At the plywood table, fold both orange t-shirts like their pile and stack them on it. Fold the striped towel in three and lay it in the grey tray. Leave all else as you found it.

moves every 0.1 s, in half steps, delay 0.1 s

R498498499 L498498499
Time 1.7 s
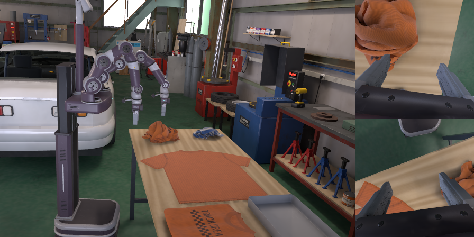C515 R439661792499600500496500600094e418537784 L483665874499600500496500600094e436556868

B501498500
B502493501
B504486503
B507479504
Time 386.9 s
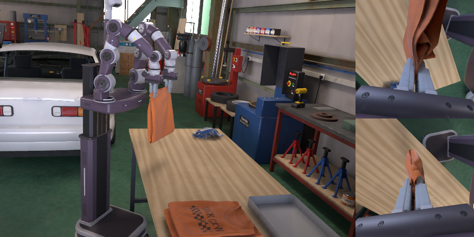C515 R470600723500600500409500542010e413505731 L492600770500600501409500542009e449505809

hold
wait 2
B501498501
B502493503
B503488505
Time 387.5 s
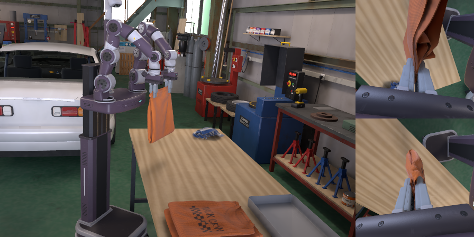C515 R471600723500600500409500542010e413505731 L492600770500600500409500542009e449505809

B504483507
B506478509
B507474511
B509470512
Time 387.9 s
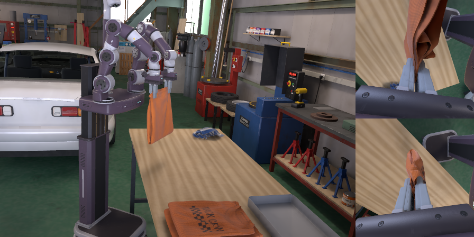C515 R471600718500600500408500540010e413505724 L491600765500600500408500540009e447505803

B510465514
B511460516
B512457518
B514453520
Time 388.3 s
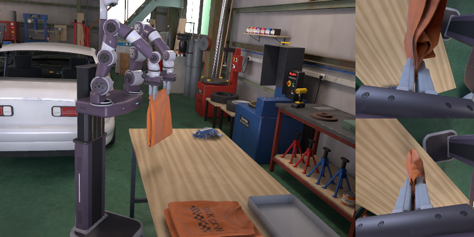C515 R471600705500600500407500536010e413505709 L490600753500600500407500536009e444505789

B515449521
B515446522
B516443524
B518440525
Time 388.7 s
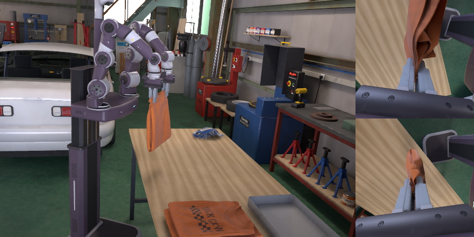C515 R473600687500600500405500530010e414505687 L488600736500600500405500530009e440505769

B519438526
B519436527
B519434527
B520432528
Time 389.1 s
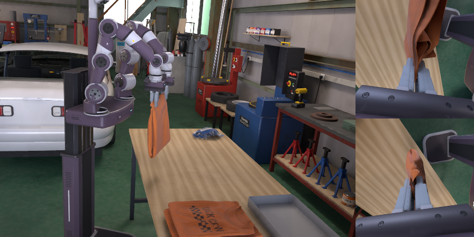C515 R476600664500600500403500522010e418505660 L488600714500600500403500523009e437505743

B521430529
B521430529
B521430529
B521429529
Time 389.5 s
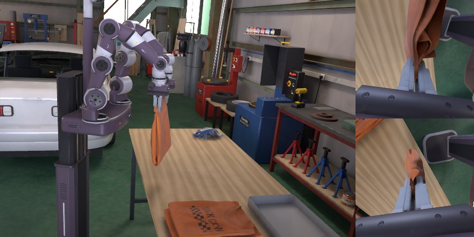C515 R482600639500600500401500514010e425505630 L490600690500600500401500514009e437505715

B521429530
B521430529
B520431529
B520431528
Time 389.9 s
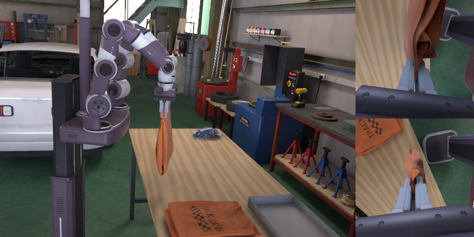C515 R491600614500600500400500505010e435505600 L494600666500600501400500505009e439505686

B520433528
B519435527
B519437526
B518439525
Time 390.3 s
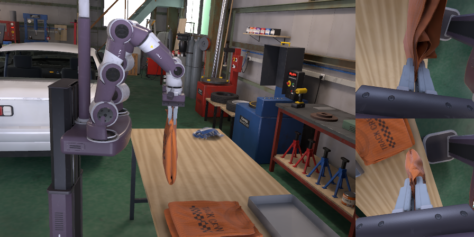C515 R501600591500600500400500496010e446505573 L499600643500600501400500496009e443505658

B517442524
B516444523
B515448522
B514451521
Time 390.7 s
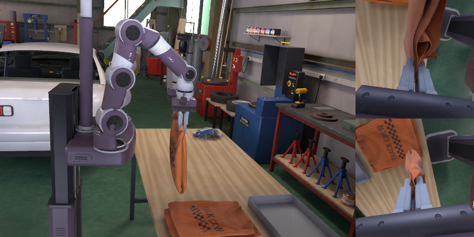C515 R512600572500600500401500489010e458505550 L506600624500600501401500489009e448505635

B513455518
B512459517
B510463515
B509467514
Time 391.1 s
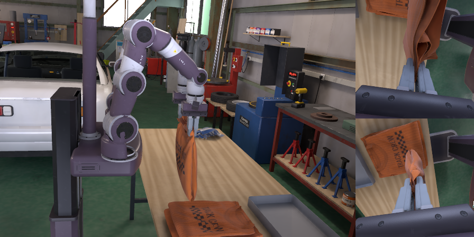C515 R520600559500600500401500483010e469505532 L512600611500600501401500484009e454505617

B508472512
B507477510
B505481507
B504486506
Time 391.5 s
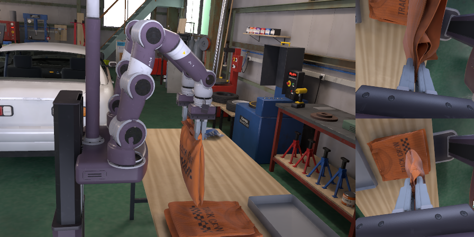C515 R527600549500600500402500479010e476505522 L517600600500600501402500479009e458505606

B503491504
B501496502
hold
hold
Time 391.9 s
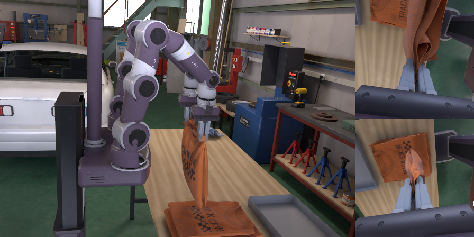C515 R530600547500600500402500478010e478505518 L518600597500600501402500478009e460505602

hold
hold
hold
hold
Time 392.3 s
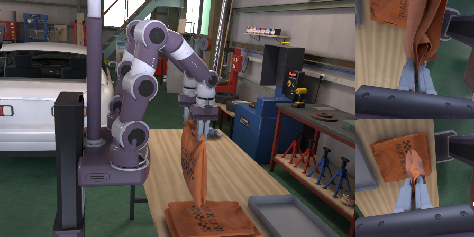C515 R529600547500600500402500478010e478505518 L518600598500600500402500478009e459505602

hold
hold
hold
hold
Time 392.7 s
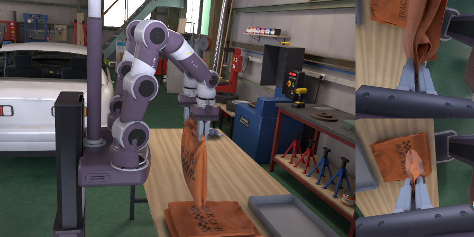C515 R529600547500600500402500478010e478505518 L518600598500600500402500478009e460505602

hold
hold
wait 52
R494498485 L492498486
R488498472 L488498472
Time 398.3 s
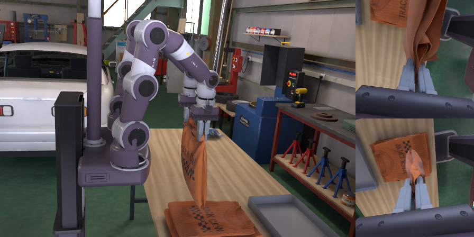C515 R529600547500600500402500478010e478505518 L518600598500600500402500478009e460505602

R483500461 L482500459
R478502454 L478500452
R478502452 L476502453
R478502454 L477504457
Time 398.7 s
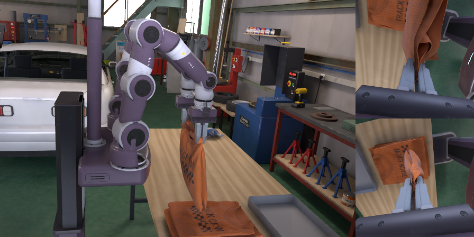C515 R527601541500600501402500478010e474505515 L515601591500600501402500478009e458505601

R478504461 L478504461
R479506464 L477504465
R478506469 L477506469
R478508473 L476508474498498501500
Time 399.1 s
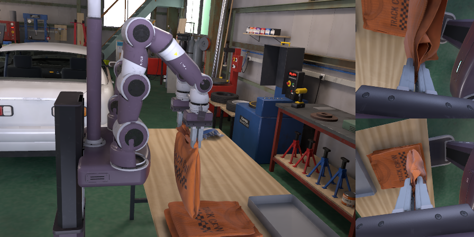C515 R522602530500600501402500478010e468504512 L510602581500600501402500478009e456505599

R477508478 L475508478
R474508483 L474508483
R474510489 L474510489
R475514493 L473514493
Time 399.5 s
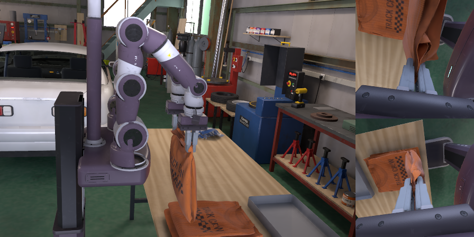C515 R516604525500600500402500478010e464504511 L505604576500600501403500478009e454505599

R474520495 L474520495
R474528495 L474526495
R476532495 L476532495
R477534494 L478534496e507506494
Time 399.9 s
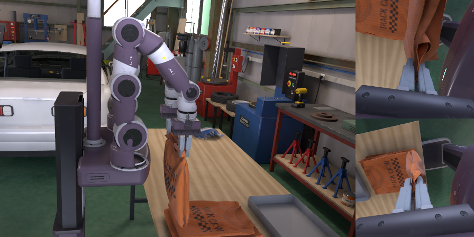C515 R511609524500600500402500478010e462505510 L499609574500600500403500478009e454505599

R480530497 L480528497e505508494
R485520498e500504500 L485520498e501508498
R494508500 L494510500
R498502501
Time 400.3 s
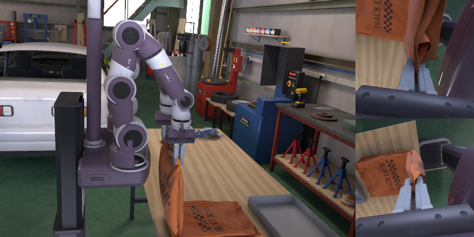C515 R507615523500600500402500478010e462506510 L495615573500600500403500478009e455506597

hold
R500498500
hold
hold
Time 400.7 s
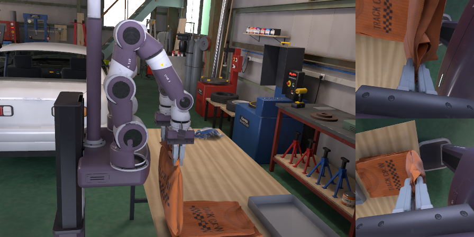C515 R507616523500600500402500478010e462506510 L495616573500600500403500478009e455506597

hold
L501500502
hold
hold
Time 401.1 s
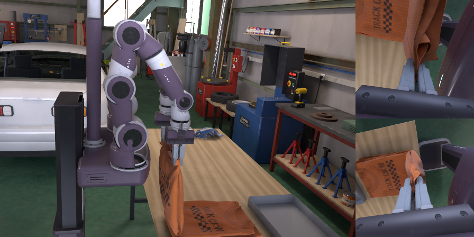C515 R506616523500600500402500478010e462506510 L495616573500600500402500478009e455507597

hold
hold
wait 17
R501512502 L500512500
R502526501 L502526501
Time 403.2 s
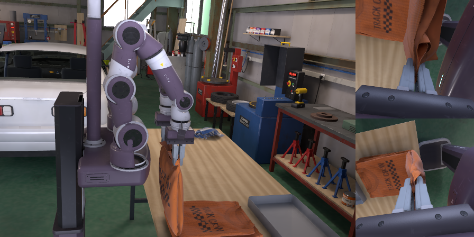C515 R507616523500600500402500478010e462506510 L495616573500600500402500478009e455507597

R511530501 L509528502
R518526503498498501500 L516524504
R529518508 L527518507499500502500
R539512512499500502500 L538514510
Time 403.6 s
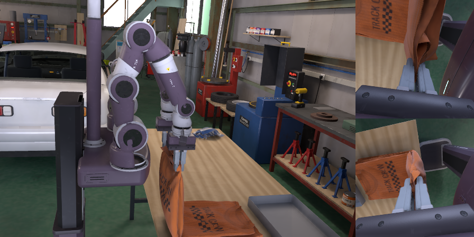C515 R509622523499600500403499477010e471507513 L497622573499600500402499478009e461508594

R545510512 L545512512499498502500
R547512511499500502500 L549510513499498502500
R545514510 L545512512501500502500
R540516509499498502500 L541516511501500502500
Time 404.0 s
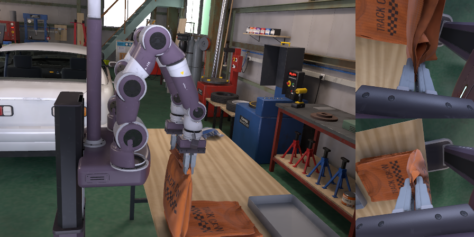C515 R518625525497600499403496478010e483509516 L507625576496600499403496478009e471511592

R538516510 L538518510
R536518510501500502500 L536518508499500502500
R534520511501500502500 L536518508
R536520508499500502500 L536520508499498502500
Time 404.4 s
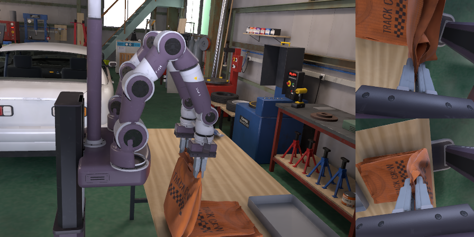C515 R527629527494600498403494477010e494513519 L516629578494600499403494478009e480515591

R536520508 L534522509
R534522509501500502500 L534522509501500502500
R532524509501498502500 L534524509
R532524509499498502500 L532524509499500502500
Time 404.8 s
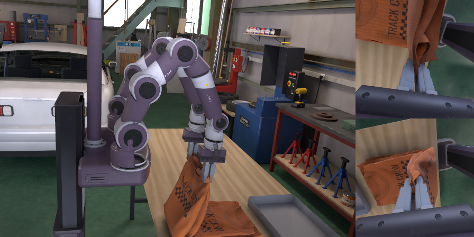C515 R536634529492600498403492478010e504518521 L524634579491600498403491478009e489521591

R532526509499500502500 L532524509
R532526509 L532526509
R531526508501500502500 L531528508499500502500
R529526508499500502500 L531526508
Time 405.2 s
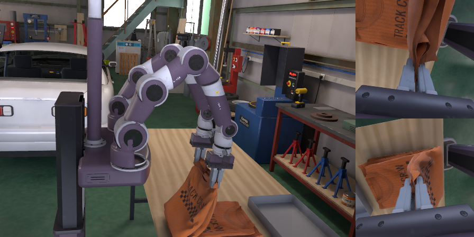C515 R542640531490599497403489478010e513524524 L531640581490599498403489478009e497527591

R529528508 L531528506
R528528509499498502500 L527528507501498502500
R523522506 L521522507499498502500
R516516504 L516516506
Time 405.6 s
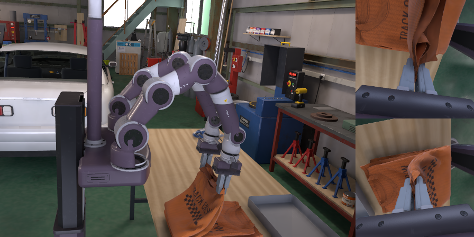C515 R550647533487599496403487478010e521532525 L539647583487599497403487478009e504534592

hold
R498500501
R496498501500500500500
hold
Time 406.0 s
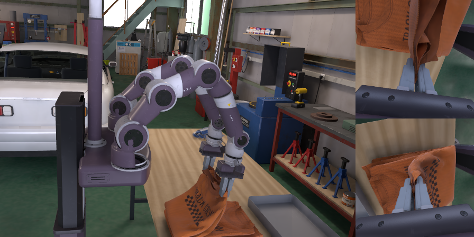C515 R553649533487599496404487477010e523534526 L541649583487599497404486478009e507537592

R498498501
hold
hold
L498498501
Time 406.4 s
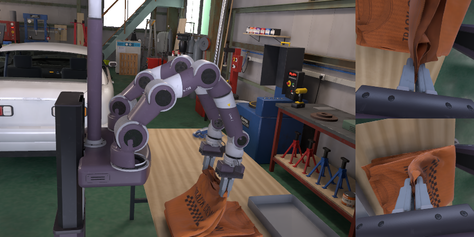C515 R553650533487599496404486478010e523534526 L541649583487599497403486478009e507537592

hold
hold
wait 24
R509498504 L509498502501500502500
R521498507501500502500 L520500505
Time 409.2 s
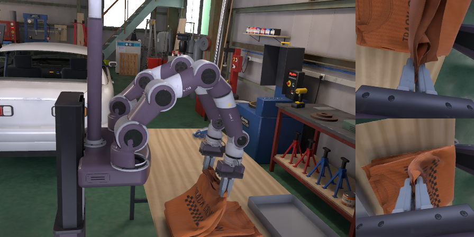C515 R553649533487599496404486478010e523534526 L541649583487599497403486478009e507537592

R529500508 L529502508
R534502509501500502500 L534502511499500502500
R531504508501500502500 L532504509
R527506507499500502500 L529506506
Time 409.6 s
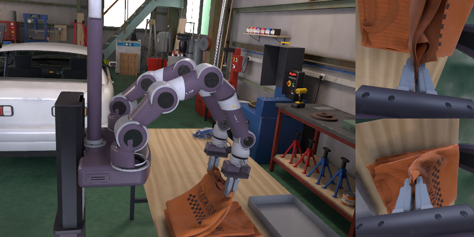C515 R559650535485599497404485478010e526538527 L548650585485599497404484478009e510541593

R523512506 L524514505500500500500
R521520507500500500500 L523522506
R521530507 L521530507501500502500
R518536505500500500500 L516534506
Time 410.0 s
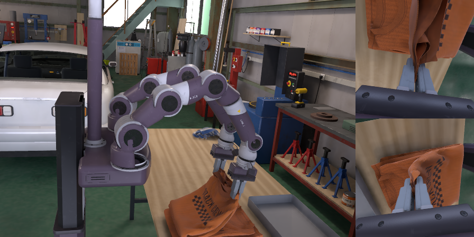C515 R564652536484599496404483478010e530543527 L553653586484599496404483478009e514547594

R511532503 L512532505
R505524503500500500500 L505524503
R501510502 L500512500
hold
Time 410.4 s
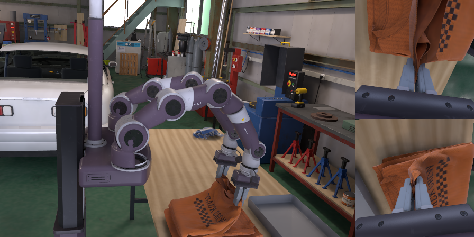C515 R568660537483598496404483479010e534550528 L557660587483598497404482478009e518554594

L496498501
hold
hold
hold
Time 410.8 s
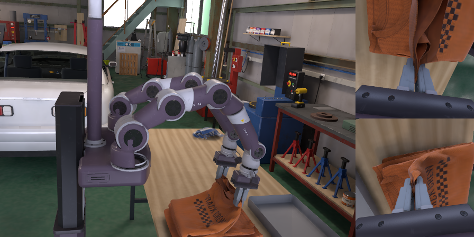C515 R568661537483599496404483479010e534550528 L557661587483599497404483478009e518554594

hold
hold
L498498501498500501500
hold
hold
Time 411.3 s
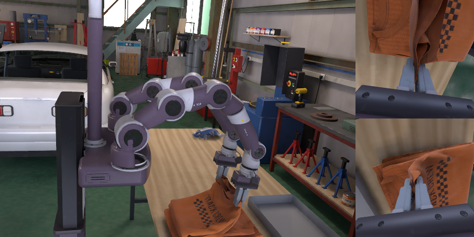C515 R568661537483599496404483479010e534550528 L557661587483598496404482478009e518554594

hold
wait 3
R500506500 L501504502
R505516503 L505514503
R509522504501498502500 L509522504
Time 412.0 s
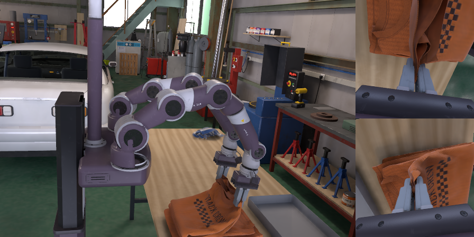C515 R568661537483599496404483479010e535551528 L557661587483598496404482478009e518555595

R511526503 L511526503
R511528503 L511526503
R511530503 L509528504
R509528504 L507528504
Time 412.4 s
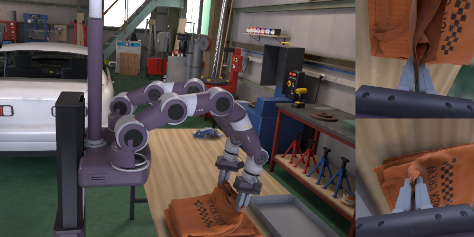C515 R571667537482598496404482478010e537558529 L560667588482598496404482478009e520561595

R509528504 L509528504
R509530504 L509528504
R509530502 L509530504
R507530502 L509530502
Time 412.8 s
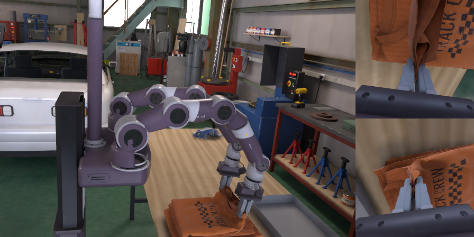C515 R574674538482598496404482478010e540565530 L562674588482598496404482478009e522569595

R507528502 L507528502
R505522503 L505524503
R502516501 L502516501
L498506501
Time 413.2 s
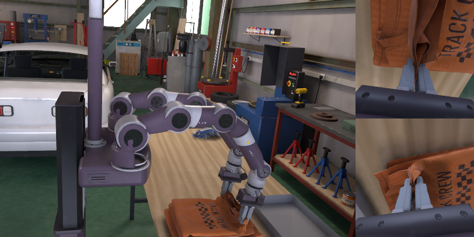C515 R576680538482598496404482478010e541572530 L565680589483598496404482478009e524576595

R498500501 L496500501
hold
hold
hold
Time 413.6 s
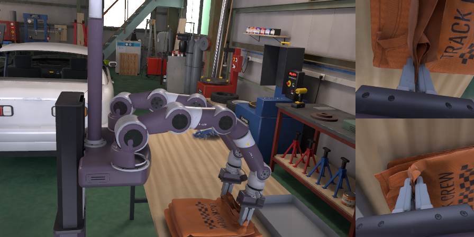C515 R576682539482598496404482478010e542573530 L565682589483598496404482478009e524577595

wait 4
L496498501
R498500501500500500513 L496500501500500500514
R502504501499500498500 L501506502
R507508502499500496513 L507512504499500498513
R514508504 L516510506501500496500
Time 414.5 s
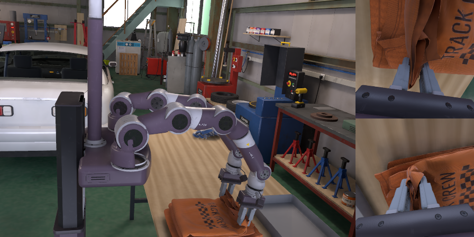C515 R577683539483598496404483478023e542573530 L565682589483598496404482478023e524578595

R521506507501500496500 L521506507501500496500
R523502506502500493500 L523502506500500494500
R523500506502500493500 L523502506500498494500
R523500506502500493500 L523500506502500493500
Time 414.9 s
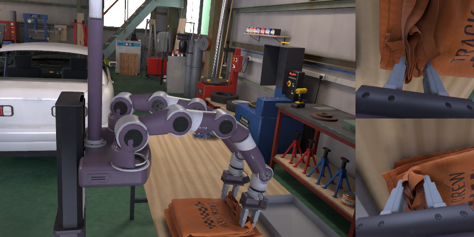C515 R581684540486599497404486478035e542577530 L570684590486599496403485478035e524582596

R523500506502500491503 L523498506502500491503
R525498507501500489500 L524498505501500489500
R523498508502500491497 L523500506504500491497
R523498508502500491500 L523498506504500491500
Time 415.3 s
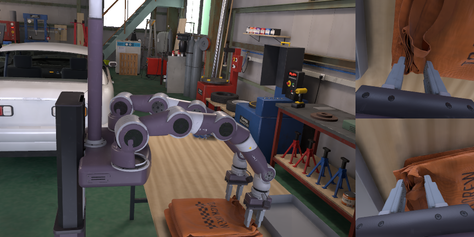C515 R587685541492600498403492478038e543579530 L575685591492600497403491478038e525585597

R524498505503500489500 L523498506501500489500
R524498505503500489500 L523498508501500489500
R523498506502500491500 L523498508504500491500
R523498506502500491500 L524498505504500491500
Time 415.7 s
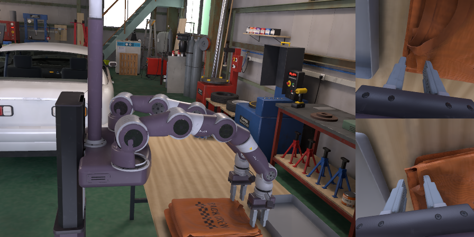C515 R593685542499600500403499478036e543580530 L581685593499600499403498478036e525587597

R521498507504500491500 L523498506501500489500
R514496504502500493500 L512498505
hold
hold
